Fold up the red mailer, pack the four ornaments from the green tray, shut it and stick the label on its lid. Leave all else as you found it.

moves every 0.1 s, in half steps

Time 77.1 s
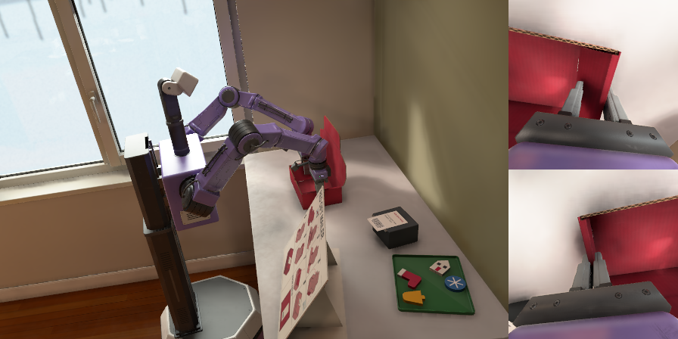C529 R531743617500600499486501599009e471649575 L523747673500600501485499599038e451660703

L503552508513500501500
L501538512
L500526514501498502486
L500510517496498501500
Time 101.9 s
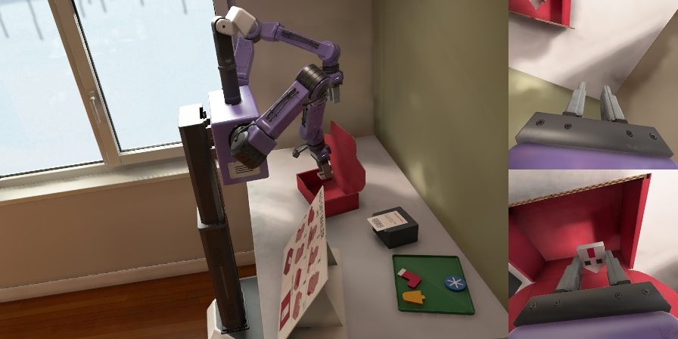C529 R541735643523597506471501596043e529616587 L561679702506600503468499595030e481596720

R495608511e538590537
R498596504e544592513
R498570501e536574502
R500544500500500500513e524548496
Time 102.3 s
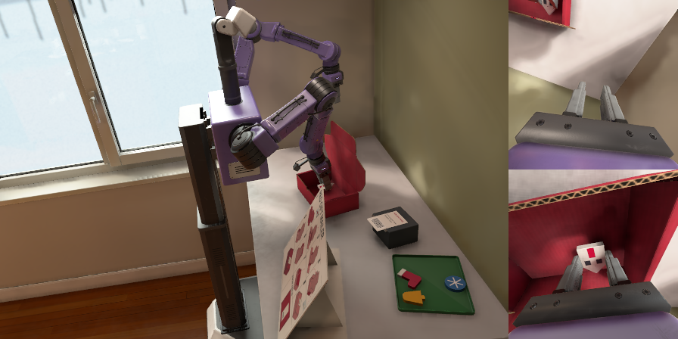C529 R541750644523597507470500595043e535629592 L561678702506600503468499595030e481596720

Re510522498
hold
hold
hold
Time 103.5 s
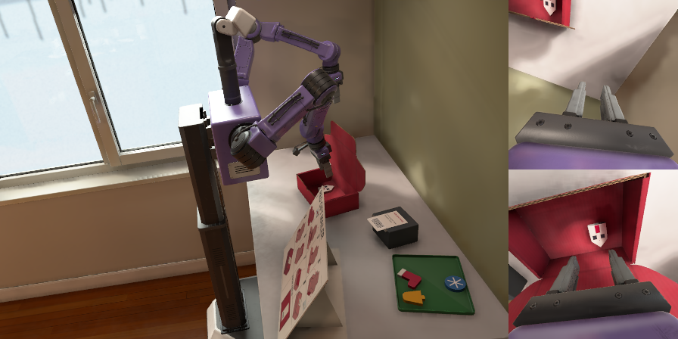C529 R542728637522597506474500597056e533616577 L561679702506600503468499595030e481596720

R521460331497528517500e483466336
R523482313497532517500e477484328
R524490307497532517500e466496323
R527494305497534517500e454508322
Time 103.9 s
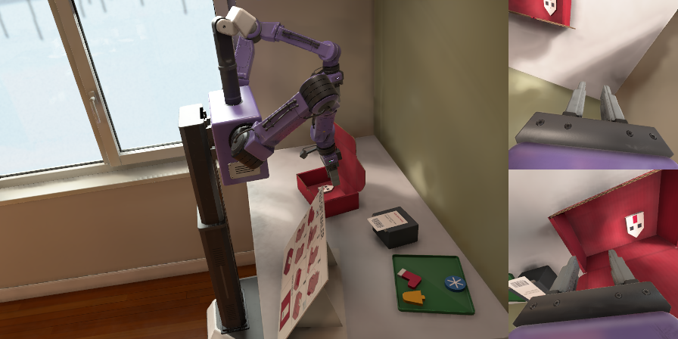C529 R546724610514599503490499599056e530612552 L561678702506600503468499595030e481596720

R535496309496534515500e442516330
R556496319498536511500e437526351
R580496329497538507500e440530376
R606496341497540500500e448532402
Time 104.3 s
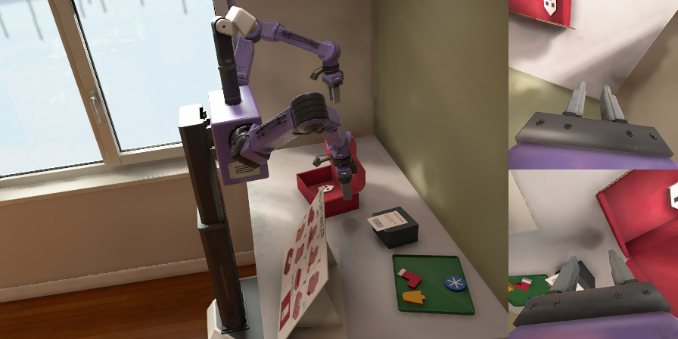C529 R554723584509600500508499600056e521615528 L561678701506600503468499595030e481596720

R620496347497540495500e461534427
R629496349495540493500e474534445
R630498348495538493505e485536457
R625506344496532491500e491538462
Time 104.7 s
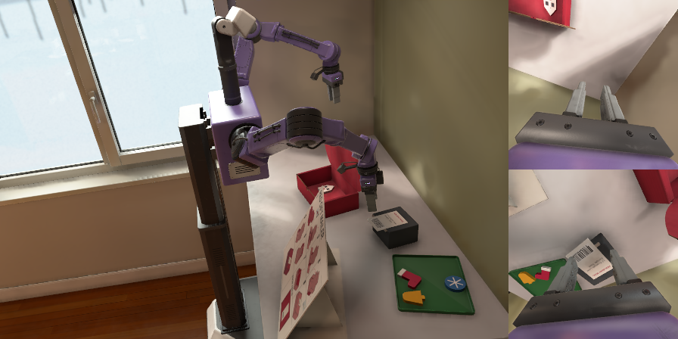C529 R573722562512599497528499596061e516620518 L561678702506600503468499595030e481596720

R619516339496524491505e498546465
R611524334496518491500e503552469
R607532332494512492505e509558474
R603536330494510492500e516562481
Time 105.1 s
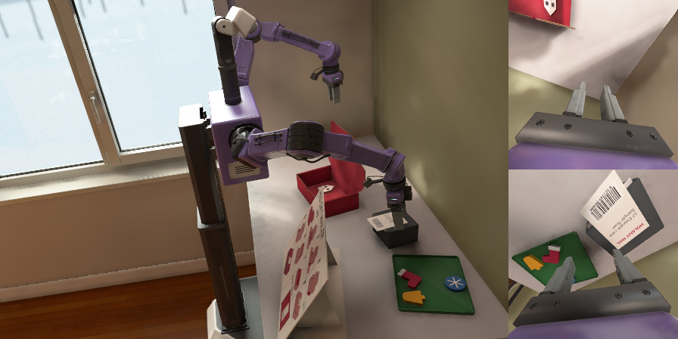C529 R590726538515599495536499593071e515627513 L561679701506600503468499595030e481596720

R600538330494508492505e525564490
R600536330494508492500e534566500
R600536330494506492505e541572510
R600536330494506492500
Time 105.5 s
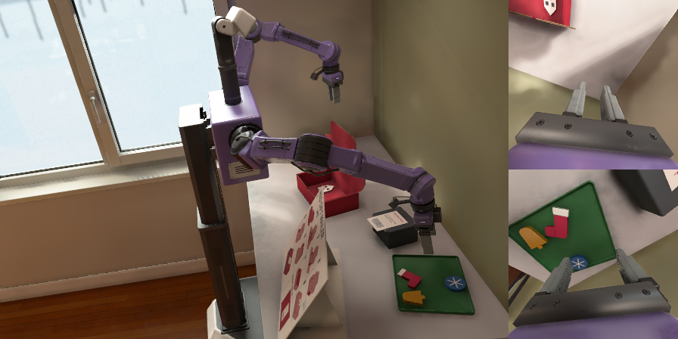C529 R605731514518598492540500592081e520637512 L561678701507600503468499595030e481596720

R596536337496506491500
R570528377
hold
R518508466
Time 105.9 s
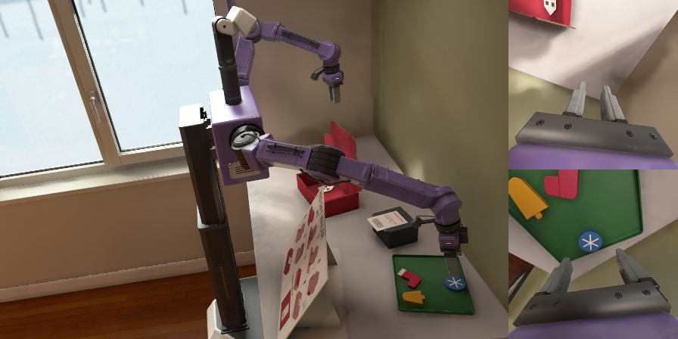C529 R616735496521597491542499591081e528649517 L562679701506600503468499595030e481596720

hold
hold
R500500497
R499508498
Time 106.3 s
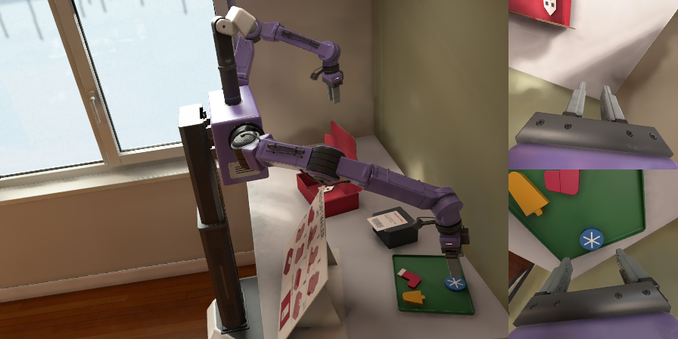C529 R616735495522597490542500591081e528650517 L561678702506600503468499595030e481596720

R500544500
R498582501
R500604503
R500600503
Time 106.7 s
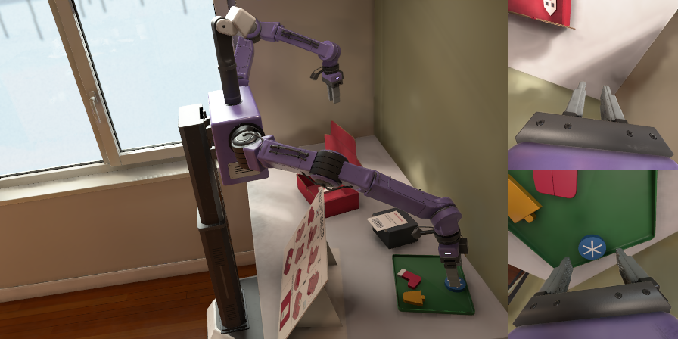C529 R616746495521597490542500591081e531655519 L561678702506600503468499595030e481596720

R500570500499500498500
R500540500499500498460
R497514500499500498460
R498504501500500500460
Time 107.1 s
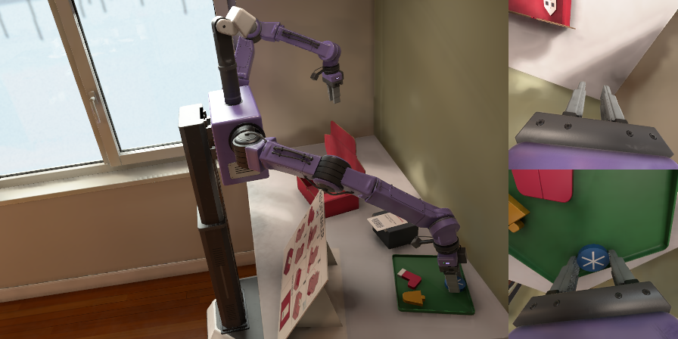C529 R616752495522597490542500591056e532661522 L561678702506600503468499595030e481596720

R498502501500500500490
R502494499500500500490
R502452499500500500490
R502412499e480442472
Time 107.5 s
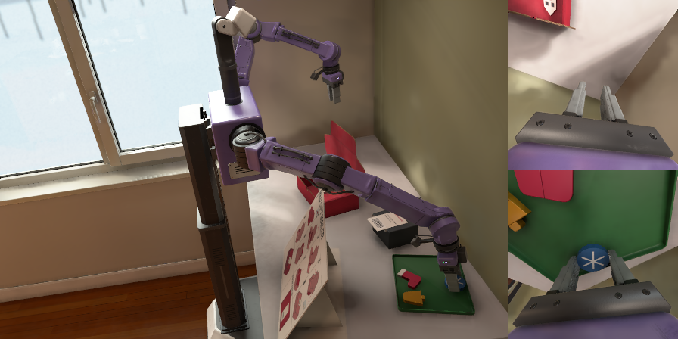C529 R616750495522597490542500591056e532660521 L562679701506600503468499595030e481596720

R500408500
R497436502
hold
R500492500
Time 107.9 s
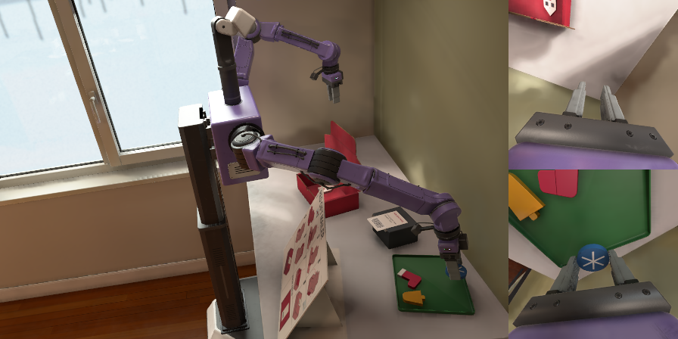C529 R616740495522597490542500591056e529653518 L561678702506600503468499595030e481596720

R502500499500500500490
R500500500500500500490
R498498501500500500490
hold
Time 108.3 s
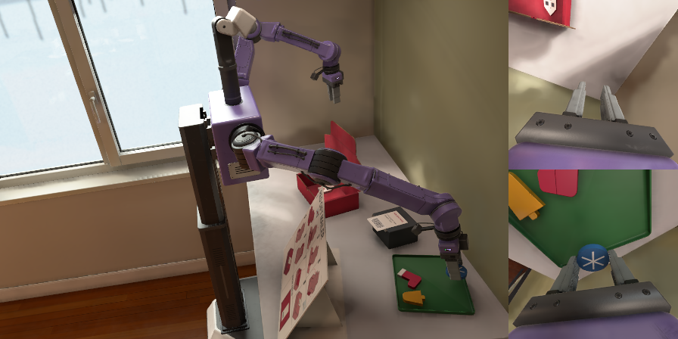C529 R616740495522597490542500591055e529652518 L561678701506600503468499595030e481596720

R500498500
hold
hold
hold
hold
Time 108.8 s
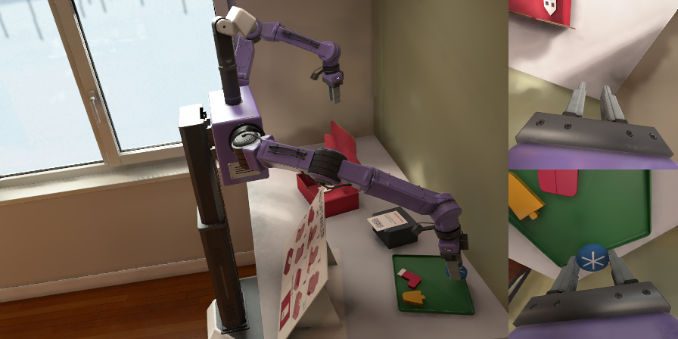C529 R616740495522597490542500591055e529653518 L561679701506600503468499595030e481596720

R480468534
R458442569500498503500
R432430611502496506500e441404458
R411440641503494508500
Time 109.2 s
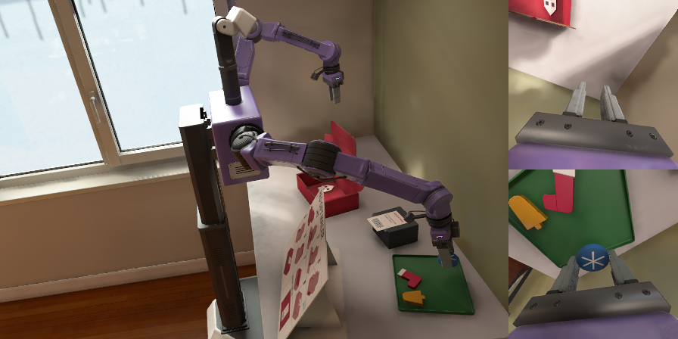C529 R611733505521597490541500591055e525644514 L562679701506600503468499595030e481596720

R399454659504494509500
R395462667504494509500
R394466669504494509500e464434498
R391468669504492509500e474438508
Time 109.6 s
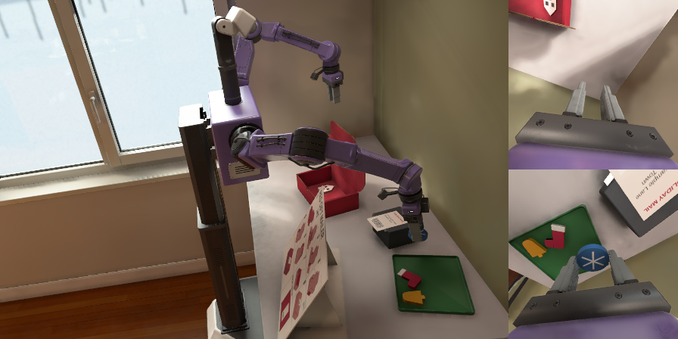C529 R596727530518598493538500592055e517632512 L561679701506600503468499595030e481596720

R389468669504492509500e483442517
R387472667504488509500e492442527
R380480663502482510500e499446533
R374490659502476510500e505454538
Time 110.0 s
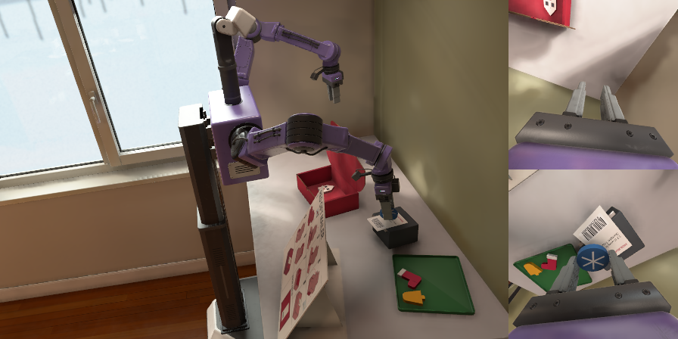C529 R579723554514599495532500595055e515623515 L561678702506600503468499595030e481596720

R368498653502468510500e511462541
R363504650502464510500e519464548
R366506650501458509500e531466561
R372510656502456506500e543468579
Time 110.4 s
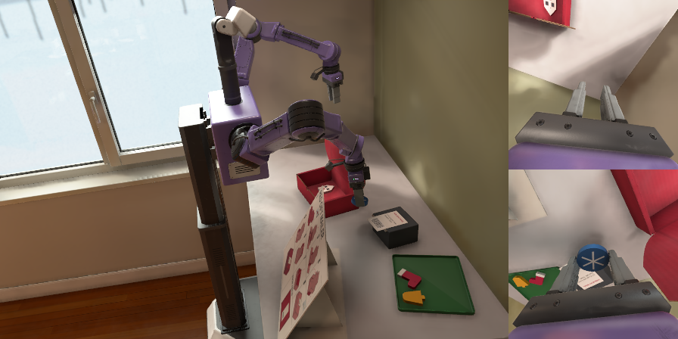C529 R560723577510599498514501599055e517617522 L561678701506600503468499595030e481596720

R399514666503450498500e559474608
R428518680505446489500e567480634
R458526688503442480500e570492656
R476536685506444477500e567510665
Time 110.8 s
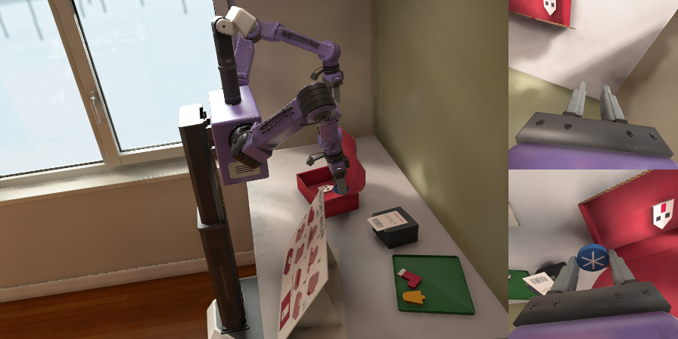C529 R549726602516599501487501599055e527613540 L561679701506600503468499595030e481596720

R485566650505456479500e564536648
R489594603505470487500e561558618
R493614556e555576586
R496618525e550584560
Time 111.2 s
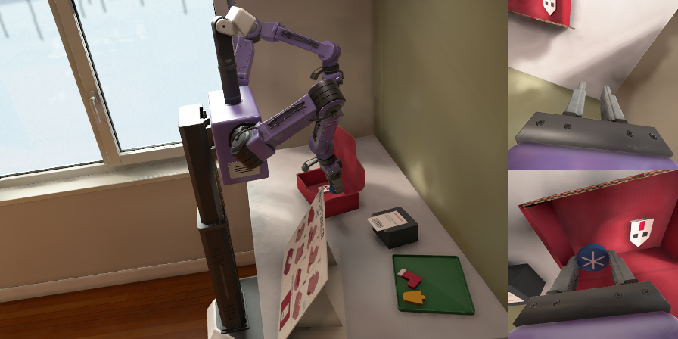C529 R548739618523597506472501596055e536619560 L561679702506600503468499595030e481596720

R497606510
R498590504502498499500
R498560501
R498534501502498499513
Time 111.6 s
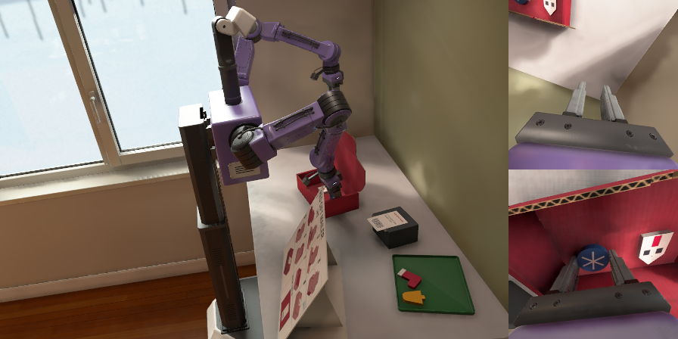C529 R548752619523597507471500596055e541630566 L561679702506600503468499595030e481596720

hold
hold
R500500500500500500500
hold
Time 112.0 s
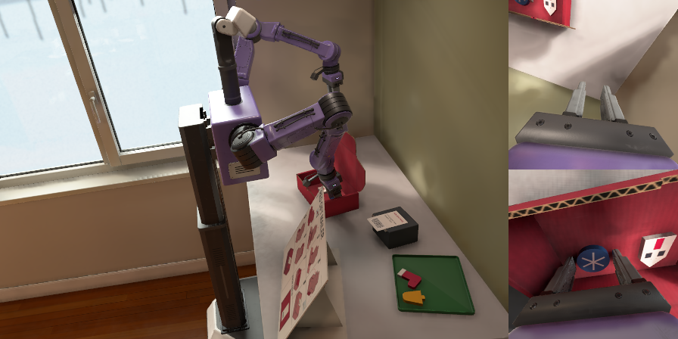C529 R548753619523597507470500596068e542632566 L561678701506600503468499595030e481596720

hold
hold
R500500500
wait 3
R500470500
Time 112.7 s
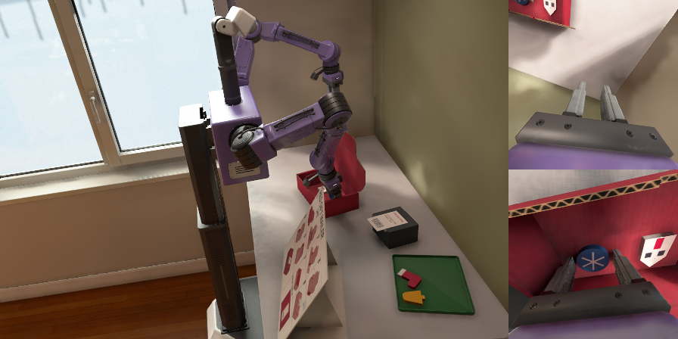C529 R548753619523597507470500596068e542631566 L561679702506600503468499595030e481596720

R500434500
R500384500e458410464
R500354493500504500500e441394441
R499358454500518507500e433404408
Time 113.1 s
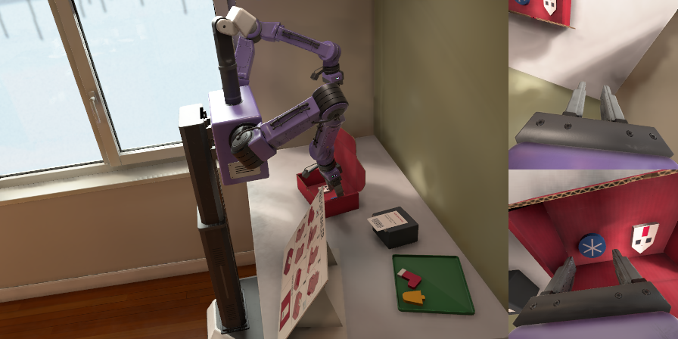C529 R548740619523597507471500596068e537621562 L561679702506600503468499595030e481596720

R501384407499536516500e431426377
R503424358497556524500e433456356
R510458329497568527500e432484347
R531478322499572523500e433504356
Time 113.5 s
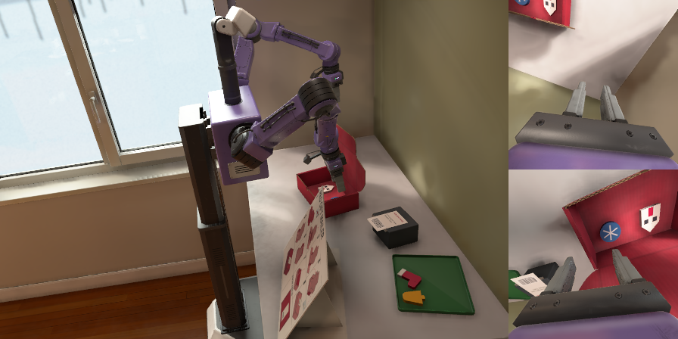C529 R549725602516599502493499600068e527612543 L561678702506600503468499595030e481596720

R555488324500570517500e438516373
R588492336499566508500e449522399
R610494343496560501500e463524426
R623496348495556496500e477526446
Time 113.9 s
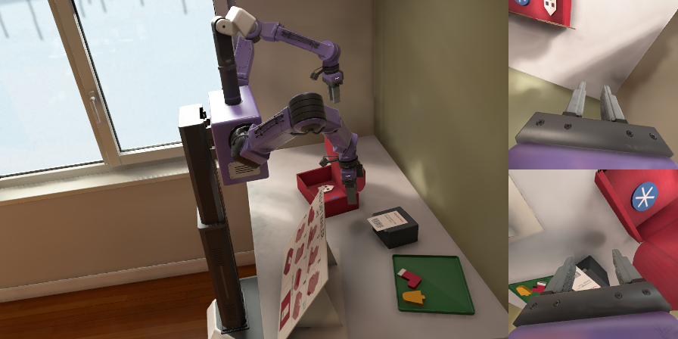C529 R559723578509600498527499596068e518615525 L561678701506600503468499595030e481596720

R627496347495554493500e485528457
R613506338494550492500e487530460
R595516326493546490500e486534459
R568530315491542491500e479538453
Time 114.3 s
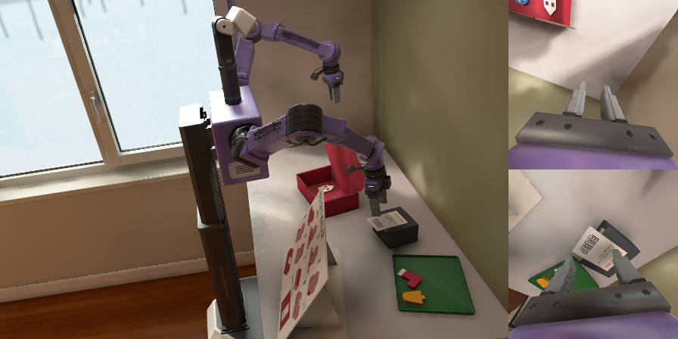C529 R577723555511599494551500586068e516619518 L561679702506600503468499595030e481596720

R549538309491536491503e476544448
R537544305491534491500e474548450
R531548305491532491500e477552453
R529550304491532491500e483556458
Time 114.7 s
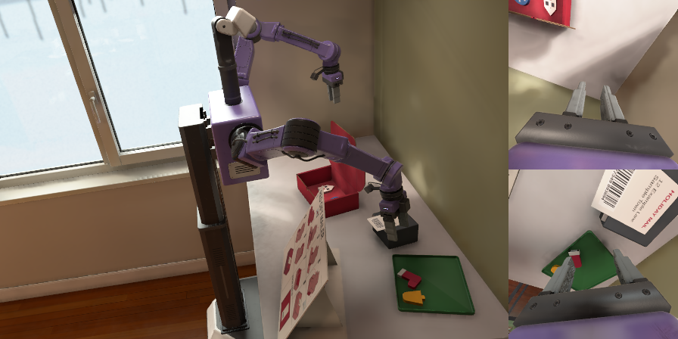C529 R584729527514598488566500575071e512626511 L561679701506600503468499595030e481596720

R526548314490528492500e489554466
R518536358491522494500
R510522413
hold
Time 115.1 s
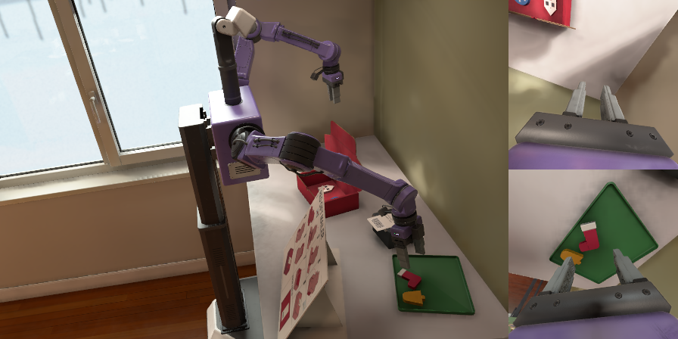C529 R588735504515597483575500566071e511633506 L561678701506600503468499595030e481596720

hold
hold
hold
hold
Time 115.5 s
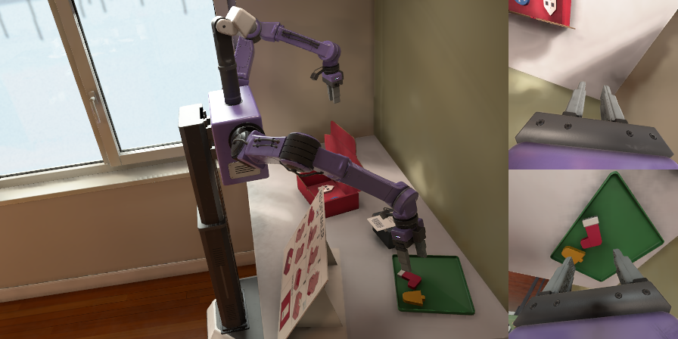C529 R588735502516597482575500566071e511633506 L561679702506600503468499595030e481596720

hold
hold
R499500498
hold
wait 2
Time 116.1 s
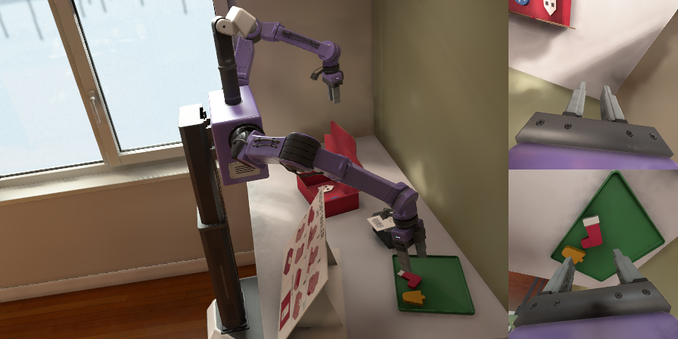C529 R588735502516597482575500566071e511633506 L561679701506600503468499595030e481596720

hold
hold
R487534531500492500480
R476568556500486500500e521512509
R474600560500484500500e539526517
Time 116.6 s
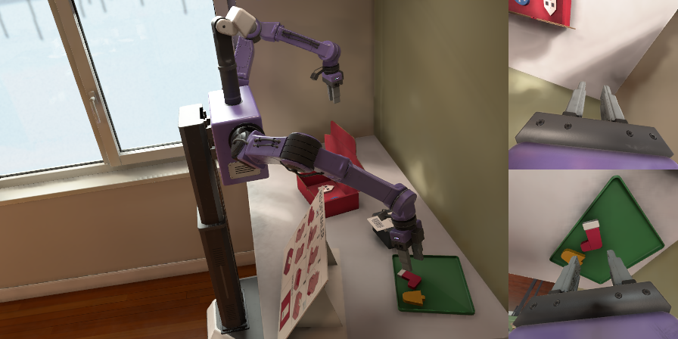C529 R586738505516597482574500568051e512633507 L561678701506600503468499595030e481596720

R483606541e545538519
R492582520
R497550507502498499460
R500520503502500499460
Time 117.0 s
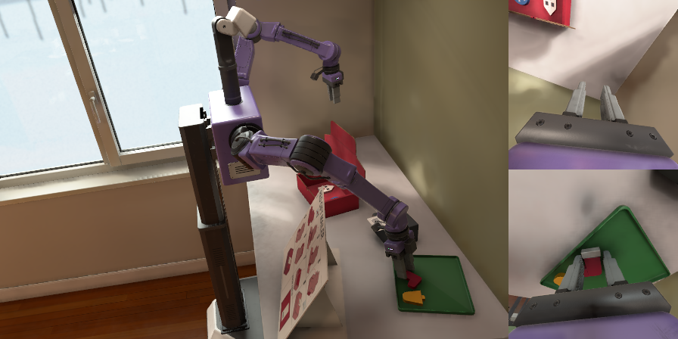C529 R585752510517597482570501571033e518638510 L562679702506600503468499595030e481596720

R497508500502500499490
R497508500501500502490
R497500500501500502490
R499458498
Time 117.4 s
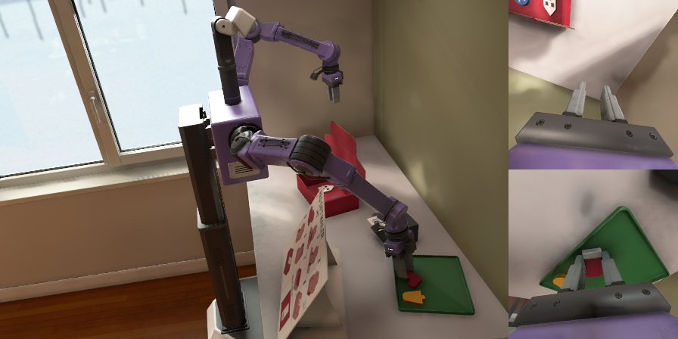C529 R584752510517597483570500571032e518638510 L561679702507600503468499595030e481596720

R499418498e455462481
R499410498e455462481
R496436501
hold
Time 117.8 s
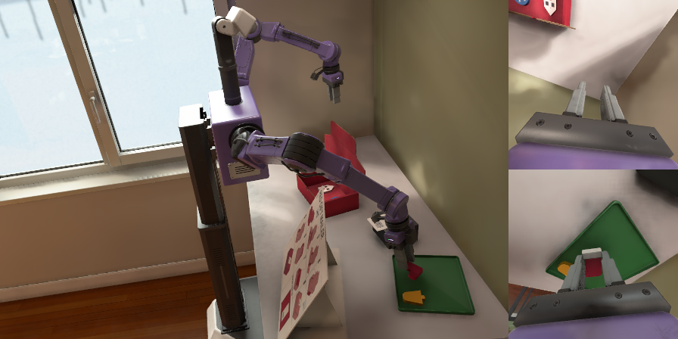C529 R584741510517597483570500571032e512633507 L561678701506600503468499595030e481596720

hold
hold
hold
R496464537501494502500
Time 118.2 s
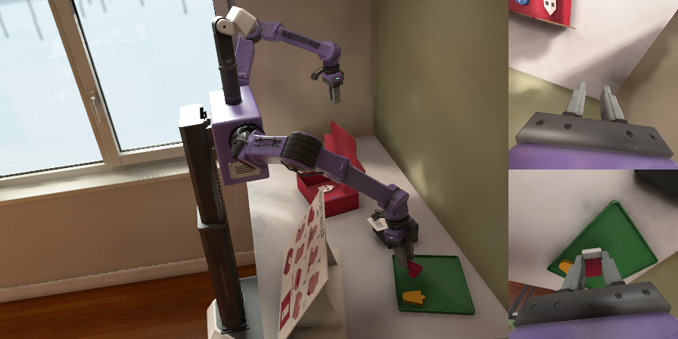C529 R584740510517597483570500571032e512633507 L562679701506600503468499595030e481596720

R492432576502488503500e488460511
R488418626505480507500e494444523
R482426659506476508500e509448533
R479440679507472510500e522450546
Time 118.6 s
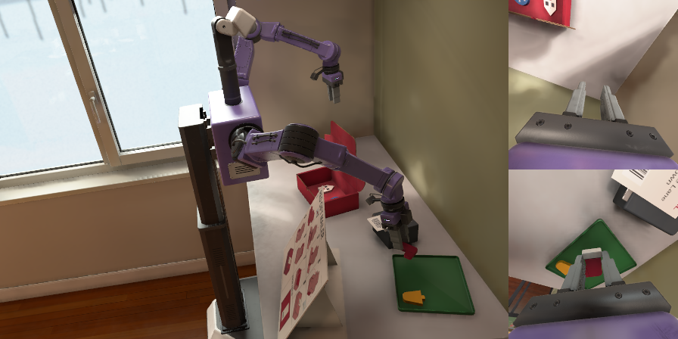C529 R583731524516598486565500576032e511626510 L561678701506600503468499595030e481596720

R473450688508468511500e532454553
R457460686508464511500e530458553
R435470682508460511500e526462550
R408484672507456510500e518466543
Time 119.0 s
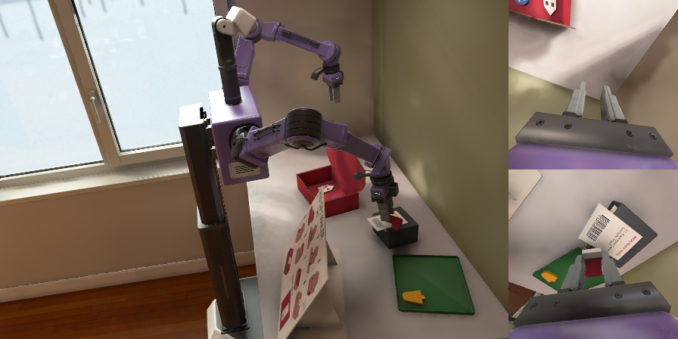C529 R578724551513599492551501586032e515619518 L562679701506600503468499595030e481596720

R386494661505452511500e515468543
R371502651504450509500e517472545
R366508647504448509500e525474556
R375510653503450505500e537474574
